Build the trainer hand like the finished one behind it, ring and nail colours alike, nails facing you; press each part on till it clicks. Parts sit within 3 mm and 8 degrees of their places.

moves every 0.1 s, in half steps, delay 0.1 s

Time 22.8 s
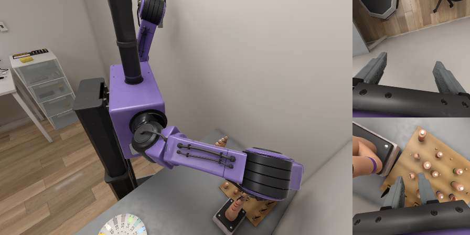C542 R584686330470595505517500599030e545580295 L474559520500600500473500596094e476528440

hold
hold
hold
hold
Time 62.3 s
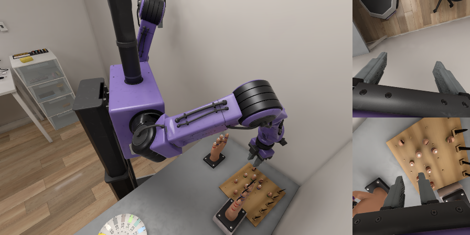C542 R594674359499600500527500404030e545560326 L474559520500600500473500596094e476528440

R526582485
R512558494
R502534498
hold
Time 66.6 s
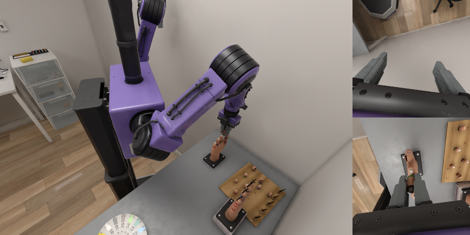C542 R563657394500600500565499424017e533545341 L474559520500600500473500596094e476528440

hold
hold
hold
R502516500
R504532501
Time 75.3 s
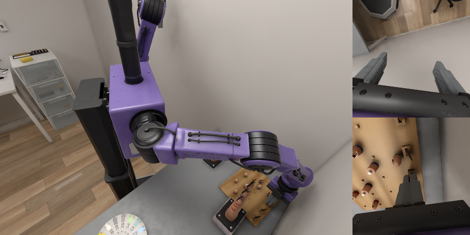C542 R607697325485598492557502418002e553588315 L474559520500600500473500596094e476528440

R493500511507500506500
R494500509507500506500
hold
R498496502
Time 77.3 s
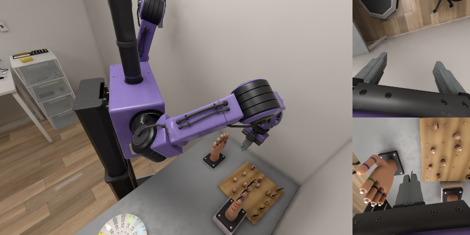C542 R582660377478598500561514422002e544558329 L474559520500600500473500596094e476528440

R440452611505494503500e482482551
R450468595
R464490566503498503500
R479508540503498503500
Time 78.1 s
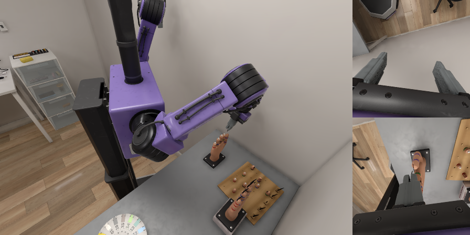C542 R569653400475597502564518425002e542556341 L474559520500600500473500596094e476528440

hold
R499514504
R501526504
R502536502
R504534499
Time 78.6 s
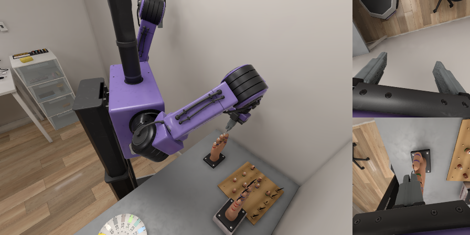C542 R569655401475597502564518425002e542557341 L474559520500600500473500596094e476528440

R503528497
R500520498
R500516500
R498516500
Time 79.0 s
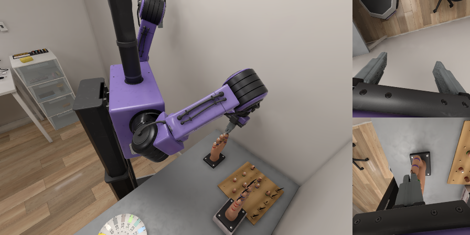C542 R569660401475597502564518425002e544559342 L474559520500600500473500596094e476528440

hold
hold
R500502500
hold
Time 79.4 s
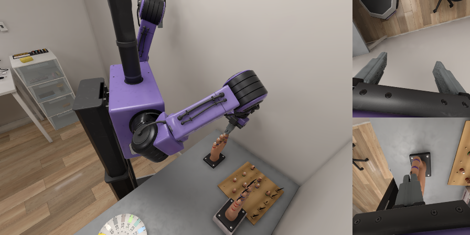C542 R569661401475597502564518425002e544560342 L474559520500600500473500596094e476528440

hold
R500508500
R500512498
R500516498
R500516498
R500516498
hold
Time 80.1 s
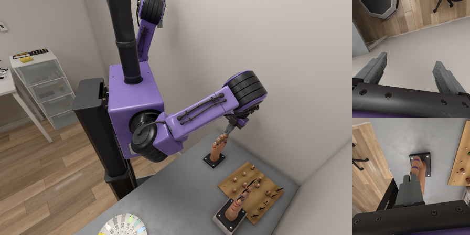C542 R569662401475597502564518425002e544561342 L474559520500600500473500596094e476528440

R500510498
R500504500
R502500500
R502498500
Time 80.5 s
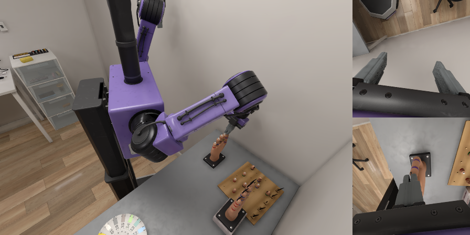C542 R569662401475597502564518425002e544561342 L474559520500600500473500596094e476528440

R502496500
hold
hold
R500496500500500500530
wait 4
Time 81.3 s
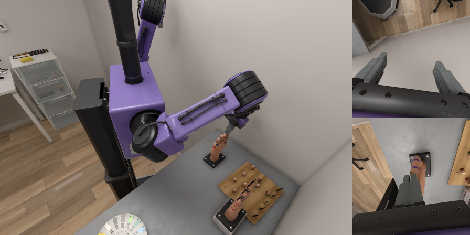C542 R569662401475597502564518425002e544561342 L474559520500600500473500596094e476528440

hold
R500500500
hold
R502498500
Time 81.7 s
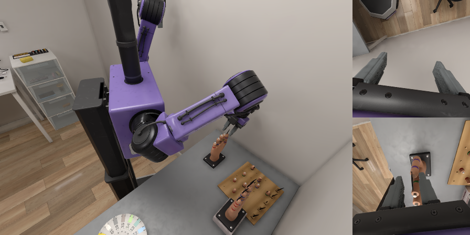C542 R569661401475597502564518425032e544560342 L474559520500600500473500596094e476528440

R504482499
R507462497e488478497
R507436489500500498500
R502424472499500496500
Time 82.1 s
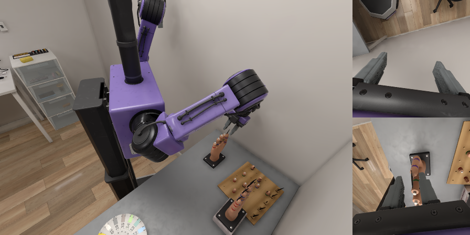C542 R570658401475597502564518425032e544559342 L474559520500600500473500596094e476528440

R503434431498500489500
R505458390497502485494
R510504359498502483500e470454407
R514546349498502481500e479474413
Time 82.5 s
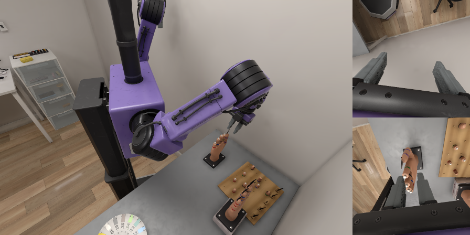C542 R571649390481598501565514425026e539551335 L474559520500600500473500596094e476528440

R517586354498502481500e495498431
R518612367498500481500e510518449
R516630385498500483500e523534470
R514642401497500485500e535548490
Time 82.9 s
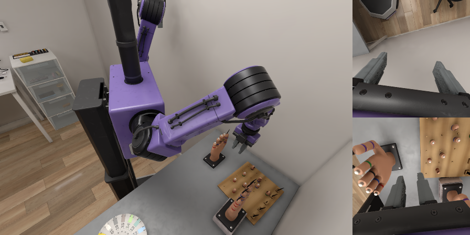C542 R573661367491600501565507424026e537548322 L474559520500600500473500596094e476528440

R512640423497500487500e541558507
R509630443499500487500e543560520
R506606464e535552526
R504582482499500494500e529546527
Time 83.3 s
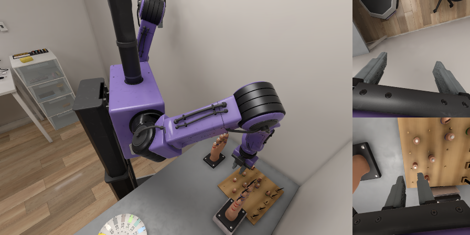C542 R575683355498600500565501424026e543557321 L474559520500600500473500596094e476528440

R502550492
R500526498
R500508500500500498500
hold
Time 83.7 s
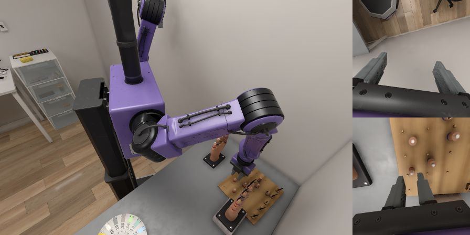C542 R576691354500600500565500424026e547563324 L474559520500600500473500596094e476528440

hold
R500500500
R502510500
R504530499
R504548499
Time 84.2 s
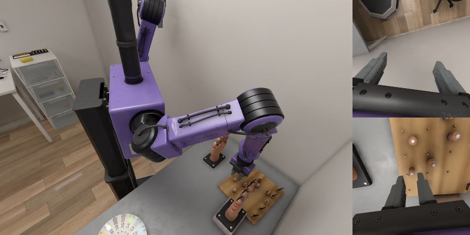C542 R576691354500600500565500424026e547563325 L474559520500600500473500596094e476528440

R502556500
R502550500
R500536500
R500520500
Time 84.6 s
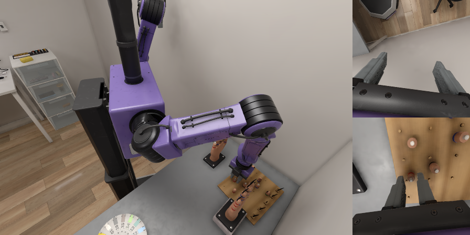C542 R576699354500600500565500424026e550569327 L474559520500600500473500596094e476528440

hold
hold
hold
R500500500500500500474
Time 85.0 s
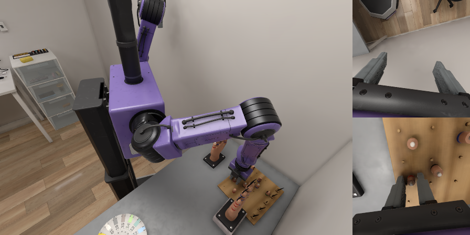C542 R576702354500600500565500424026e551571327 L474559520500600500473500596094e476528440

hold
hold
hold
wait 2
R500482500
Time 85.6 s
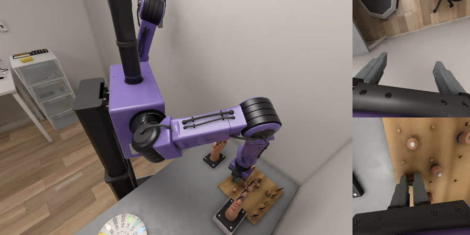C542 R576702354500600500565500424013e551571327 L474559520500600500473500596094e476528440

R497460503
R491432510
R479412522e466426496
R467392536
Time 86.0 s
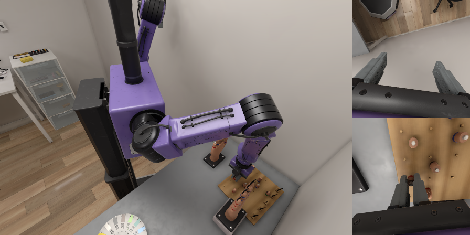C542 R576695354500600500565500424013e549567326 L474559520500600500473500596094e476528440

R454380547
R446374557
R441376562
R435378567e429418504
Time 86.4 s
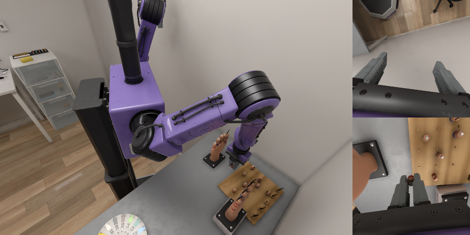C542 R569677362501600500565500424013e541553326 L474559520500600500473500596094e476528440

R433382569
R430386572
R430394574
R433418571
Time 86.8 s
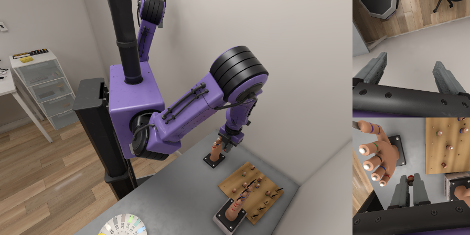C542 R559658372501600500565500424013e530541327 L474559520500600500473500596094e476528440

R441446562
R459482544
R476508525e496498526
R489516512
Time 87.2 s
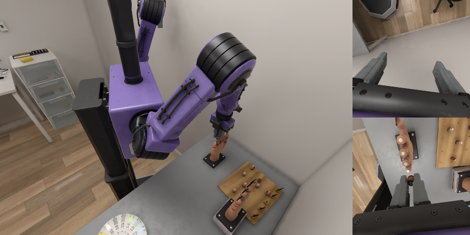C542 R550650382500600500565499424013e523536328 L474559520500600500473500596094e476528440

R497512503
hold
hold
R500500500
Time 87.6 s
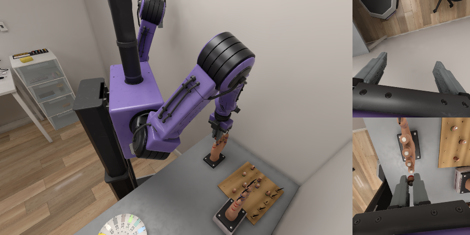C542 R549652382500600500565500424013e524536331 L474559520500600500473500596094e476528440

hold
R500510500
R502524500
R502536500
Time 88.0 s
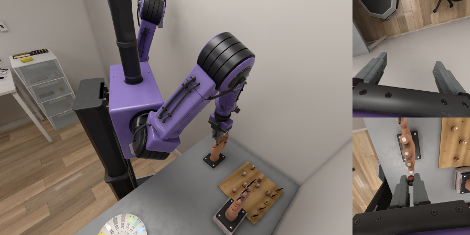C542 R549652383500600500565500424013e524536331 L474559520500600500473500596094e476528440

R502538500
R502534500
R500526500
R500520500
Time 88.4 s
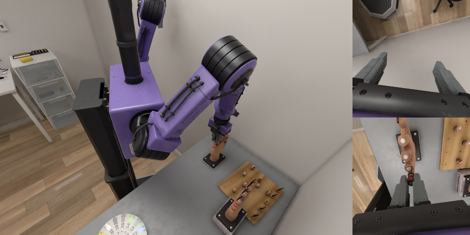C542 R550658383500600500565500424013e526538334 L474559520500600500473500596094e476528440

R498518498
R498514498
hold
hold
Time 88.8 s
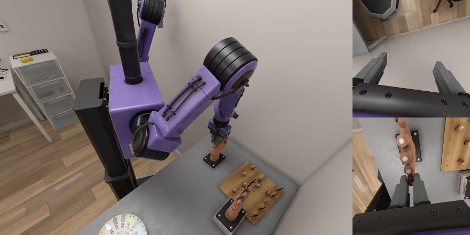C542 R550661383500600500565500424013e528539336 L474559520500600500473500596094e476528440

hold
R498512498
R499518496
R497522495
R497526493
hold
